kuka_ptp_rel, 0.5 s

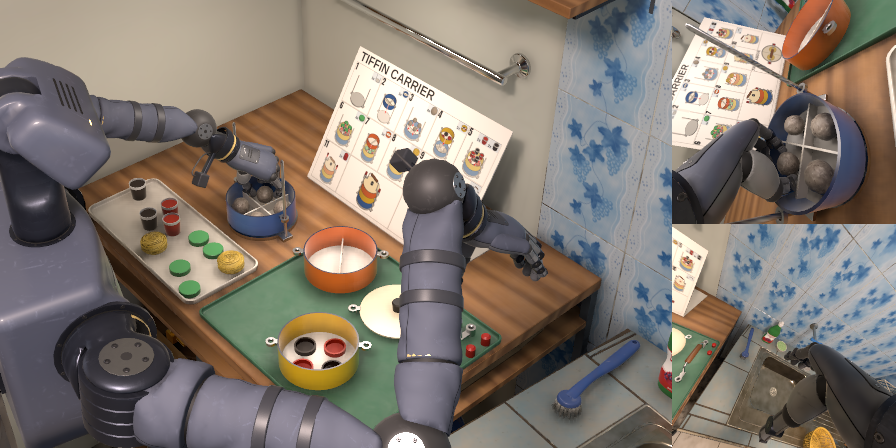R joints 84 46 -53 104 -117 99 -134, 569 -227 392, 0 0 -100, 100 0 0, 96, tips 15 -12 123, 21 106 124, 4 106 125, -13 107 122, -28 104 102. L joints 46 71 -69 73 102 -25 -56, 568 524 35, 23 26 -94, -81 58 -4, 21, tips 14 -22 124, 15 -70 125, 6 -45 63, -10 -42 56, -22 -42 51. Torso joints 710. Base. Camera -93 -1064 1332, 36 69 -63, 88 -47 -1

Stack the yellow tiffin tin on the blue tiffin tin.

R: PTP_REL {A1 0.03, A2 0.07, A3 0.05, A4 0.11, A5 0.06, A6 0.06, A7 0.04}
L: PTP_REL {A1 6.85, A2 6.00, A3 -5.54, A4 9.42, A5 -11.32, A6 -0.75, A7 18.77}
L: GRIP(21.6)
L: SET_index({index_x -0.1, index_y -2.3, index_z 0.2})
L: SET_middle({middle_x 0.0, middle_y 1.0, middle_z 4.6})
L: SET_ring({ring_x 0.2, ring_y 1.2, ring_z 3.3})
L: SET_little({little_x 0.1, little_y 1.5, little_z 2.9})
